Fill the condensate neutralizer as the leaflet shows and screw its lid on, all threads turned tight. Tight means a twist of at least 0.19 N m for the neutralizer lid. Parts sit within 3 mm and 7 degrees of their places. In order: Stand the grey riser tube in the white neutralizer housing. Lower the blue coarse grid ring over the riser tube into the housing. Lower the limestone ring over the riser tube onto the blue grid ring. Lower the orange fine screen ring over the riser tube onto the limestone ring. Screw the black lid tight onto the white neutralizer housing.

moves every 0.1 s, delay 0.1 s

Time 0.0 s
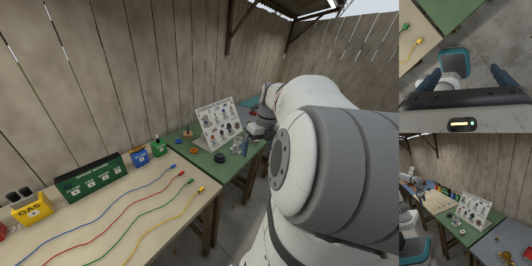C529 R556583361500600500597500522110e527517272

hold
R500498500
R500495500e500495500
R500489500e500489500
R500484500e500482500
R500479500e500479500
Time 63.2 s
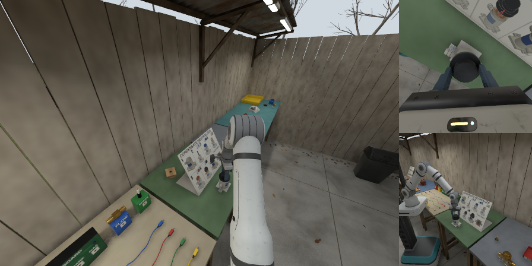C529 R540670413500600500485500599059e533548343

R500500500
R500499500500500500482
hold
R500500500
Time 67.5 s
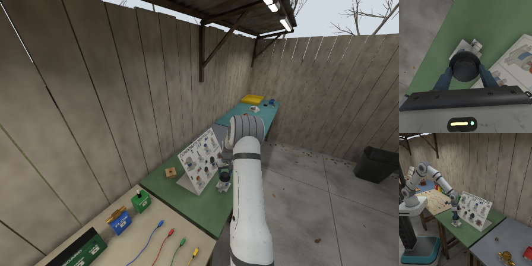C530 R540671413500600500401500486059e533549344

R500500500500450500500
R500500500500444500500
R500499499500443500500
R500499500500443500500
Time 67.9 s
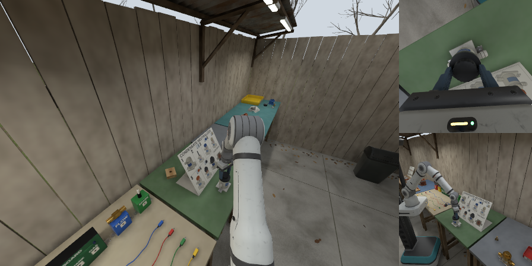C530 R540671413500600500425500433059e533549344

R500500500500443500500
R500500500500443500500
R500500499500443500500
R500499500500443500500
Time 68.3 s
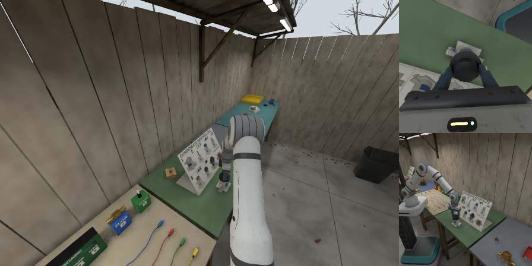C530 R540671413500600500496500400059e533549344

R500500500500443500500
R500500500500443500500
R500500499499443500500
R500499500500443499500
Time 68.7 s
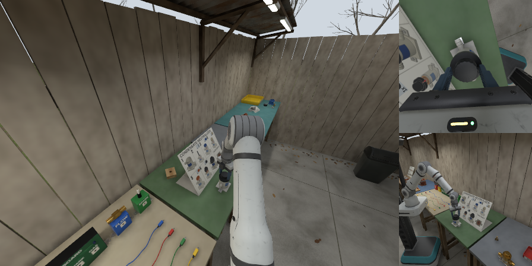C530 R540671413500600500568501427059e533549344

R500500500500443500500
R500500500500443500500
R501500500500443500500
R500500500500443500500
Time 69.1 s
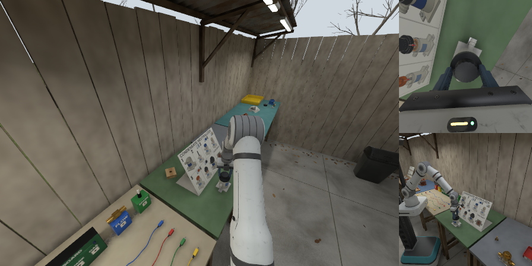C529 R540671413500600500600500498059e533549344

R500500499500444499500
R500500500500444499500
R500499500500443500500
R500499500500443500500
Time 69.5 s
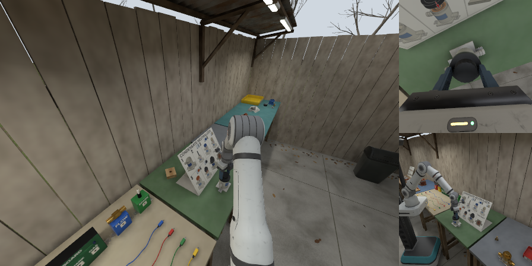C529 R540671413500600500572500570059e533549344

R500500500500443500500
R500500500500443500500
R500500500500455500500
R500500500500476500500
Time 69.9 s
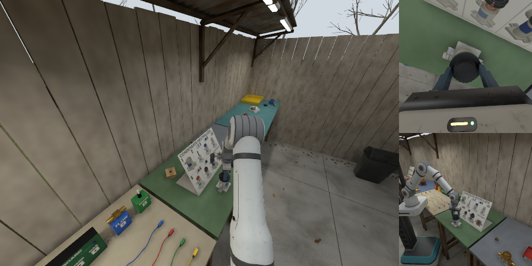C529 R540671413500600500500500600059e533549344

R500499499
hold
R500500500500500500482
R500500500
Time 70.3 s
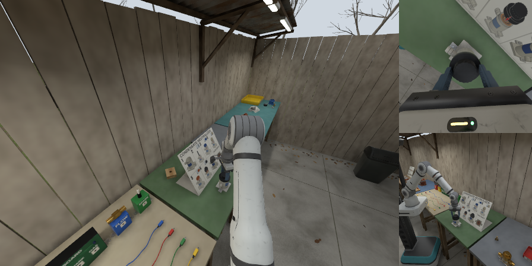C530 R540670413500600500479500598059e533549344

hold
hold
hold
hold
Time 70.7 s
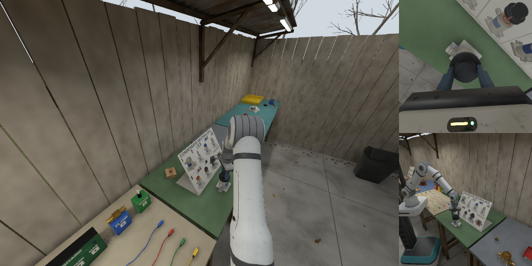C529 R540671412500600500479500598049e533549344

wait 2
R500500500500523500500
R500500500500545500500
R500500500500556500500
R500500500500556500500
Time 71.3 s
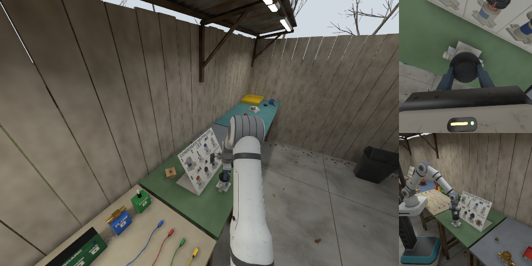C530 R540671412500600500518500598049e533549344

R500500500500557500500
R500500500500557500500
R500500500500557500500
R500500500500557500500
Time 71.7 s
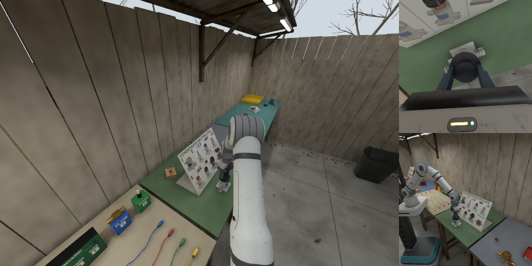C530 R540671413500600500582500557049e533549344

R500500499500557500500
R499500499500557500500
R499500499500557500500
R499500499500557500500
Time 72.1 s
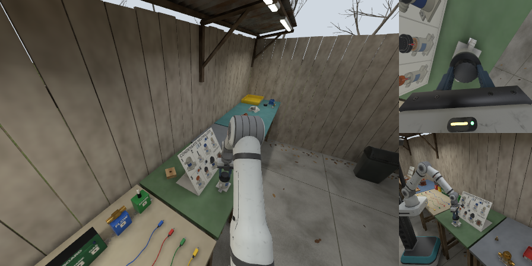C530 R540671413500600500598500480049e533549344

R499500499500557500500
R499500499500557500500
R499500499500557500500
R498500500500557500500
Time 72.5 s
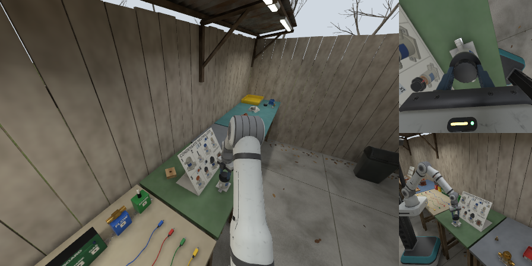C530 R540671413500600500555500416049e533549344

R498500500500557500500
R498500500500557500500
R498500500500557500500
R498500500500557500500
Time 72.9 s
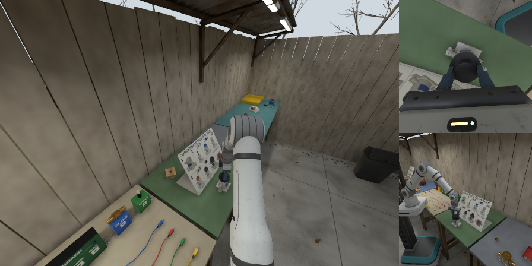C529 R540671413500600500478500402049e533549344

R498500501501557500500
R498500501501557500500
R498500501500557500500
R499500501501553500500
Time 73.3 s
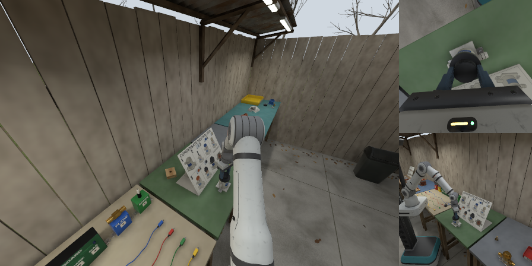C529 R540671412500600500415500447049e533549344

R499500501501535500500
hold
hold
R499500501500500500500
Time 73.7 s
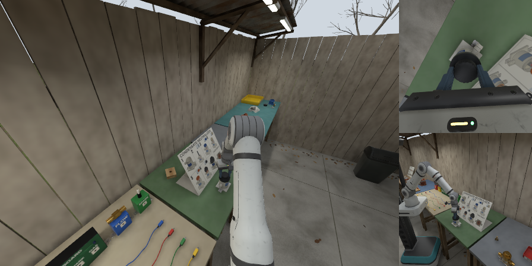C529 R540671412500600500401500486049e533549344

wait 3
R499500501501499500510
hold
hold
R500499500500500500500
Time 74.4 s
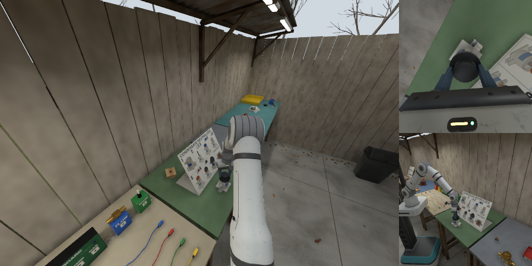C529 R540671413500600500401500486059e533549344

R500499500500488500500
R500499500500467500500
R500500500500450500500
R500500500500444500500
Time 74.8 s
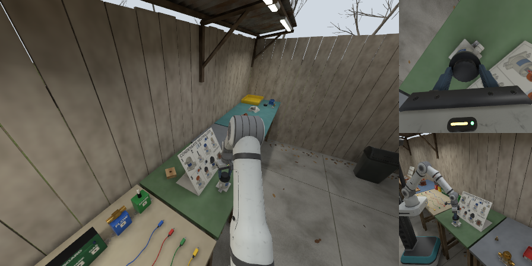C529 R540671413500600500406500467059e533549344

R500500500500443499500
R500500500500443499500
R500500500500443500500
R500499500499443500500
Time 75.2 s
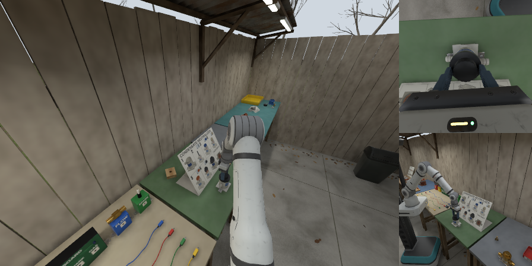C529 R540671413500600500457501410059e533549344

R501499499499443500500
R500500499500443500500
R500500500500443500500
R500499500500443500500
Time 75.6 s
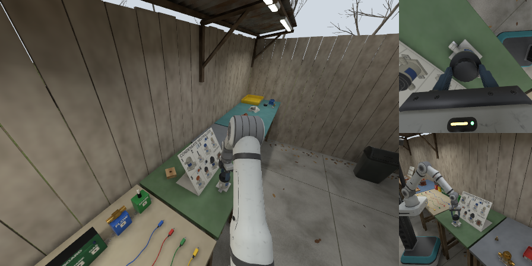C530 R540671412500600500535500406059e533549344

R500499500500443500500
R500500500500443500500
R500500500500443500500
R500500500500443500500
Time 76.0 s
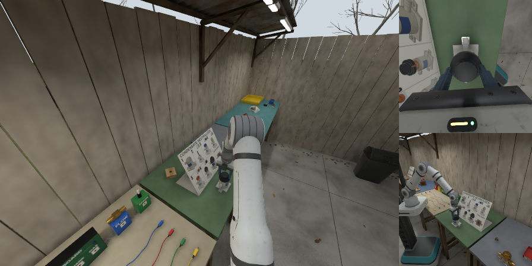C529 R540671413500600500591500459059e533549344

R500499500500444499500
R500499499500444499500
R500500499500443500500
R500500500500443500500
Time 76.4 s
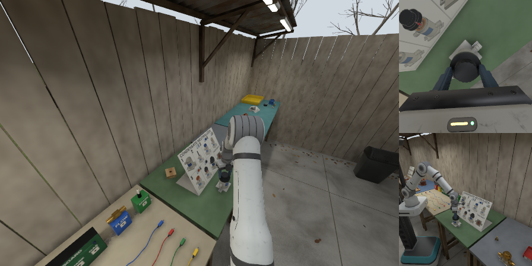C529 R540671413500600500593500536059e533549344

R500500500500443500500
R500499500500443500500
R500499500500443500500
R501500500500443499500
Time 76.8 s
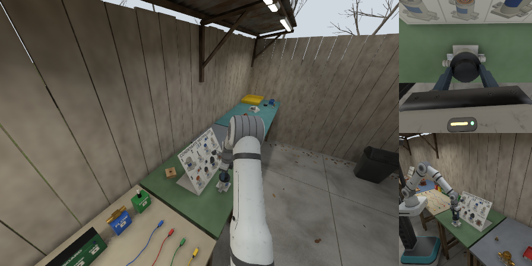C529 R540671413500600500539500592059e533549344

R500500500500455499500
R499500500500476500500
hold
hold
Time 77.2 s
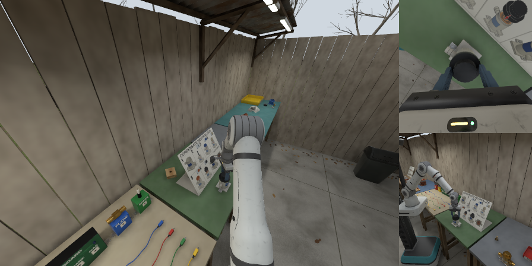C529 R540671413500600500480500598059e533549344

R501500499500500500482
hold
hold
hold
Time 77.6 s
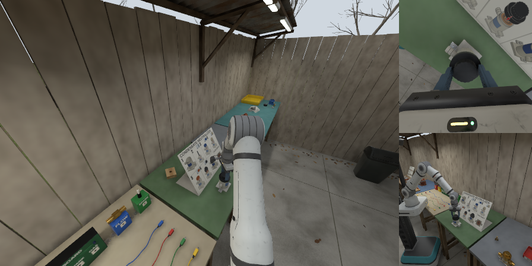C529 R540671412500600500479500598052e533549344

hold
hold
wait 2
R500499500500522500500
R500500500500544500500
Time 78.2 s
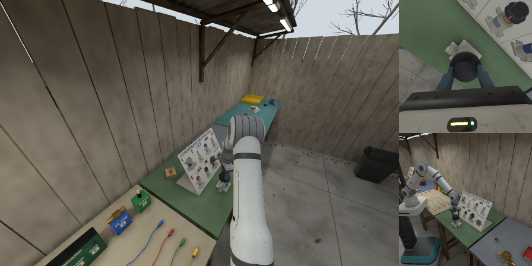C529 R540671412500600500480500598049e533549344

R500500500500556500500
R500500500500556500500
R500500500500556500500
R500500500500556500500
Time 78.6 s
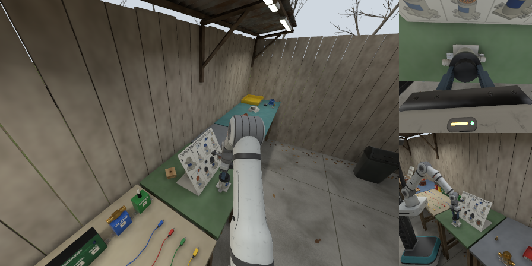C530 R540671413500600500553500585049e533549344

R499500500500556500500
R499500500500556500500
R499500500500556500500
R499500500500556500500
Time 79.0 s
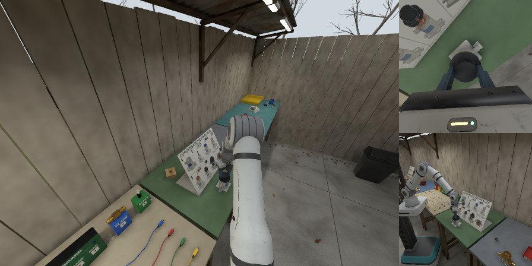C529 R540671413500600500597500522049e533549344

R499500500500557500500
R499500500501557500500
R499500500501556500500
R499500500500556500500
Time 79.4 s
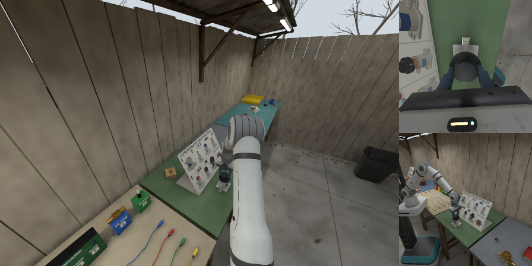C529 R540671413500600500584500446049e533549344

R499500500500556500500
R499500500500556500500
R499500500500556500500
R499500500501556500500
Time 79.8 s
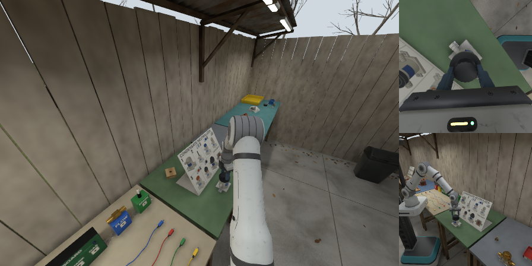C529 R540671413500600500522500402049e533549344

R499500500501556500500
R499500500501555500500
R499500500501546500500
R499500501501536500500
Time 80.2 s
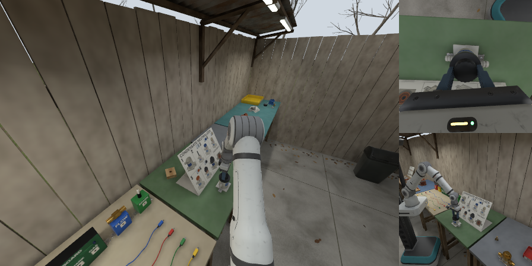C530 R540671412500600499449500414049e533549344

R499500501501530500500
R499500500501528500500
R499500500501519500500
hold
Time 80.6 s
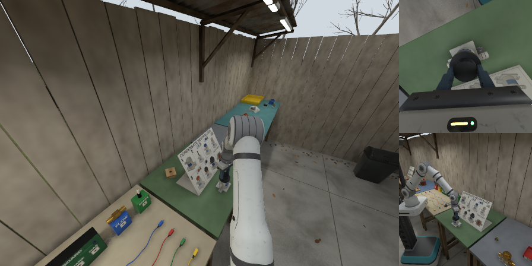C530 R540672413500600500420500440049e533549344

hold
hold
R500499499499502500513
hold
hold
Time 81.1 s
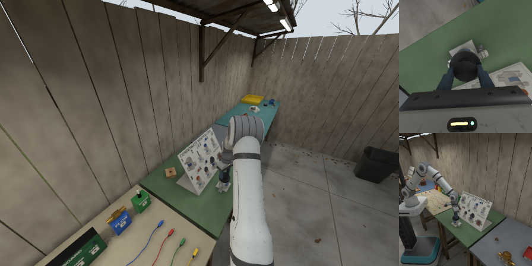C530 R540672413500600500418500442050e533549344

hold
hold
hold
R500496500
R500489500
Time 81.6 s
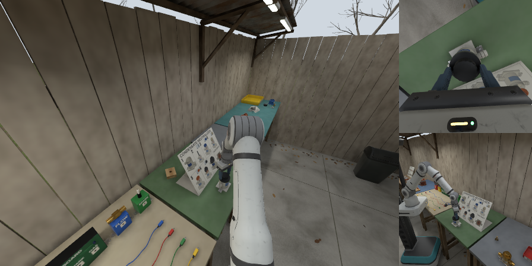C530 R540671413500600500417500444062e533549344

R500479500501500500518
R500470500
R500466499
R500468500
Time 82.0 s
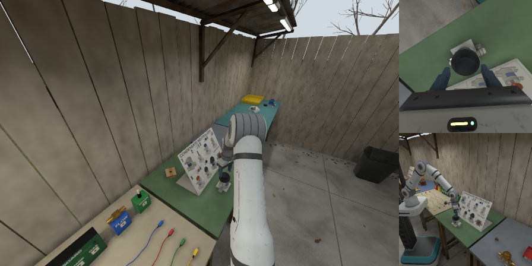C530 R540664413500600500417500444072e533546341

R500474500
R500480500
R500487500
hold
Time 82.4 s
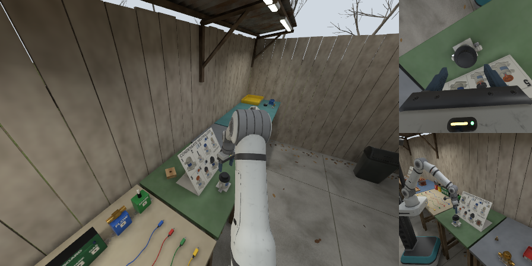C529 R540653413500600501417501444080e532541336

hold
hold
hold
hold
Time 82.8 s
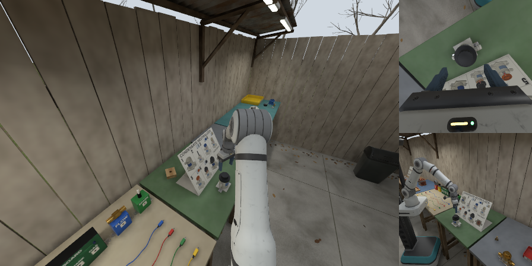C530 R540651413500600500417500444080e532540335

hold
hold
hold
hold
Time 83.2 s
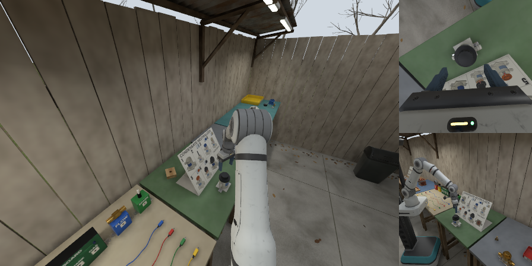C529 R540652413500600500417500444080e532540335

hold
hold
hold
hold
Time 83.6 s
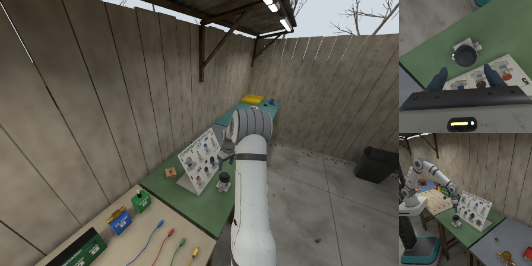C529 R540652413500600500417500444080e532540335

done
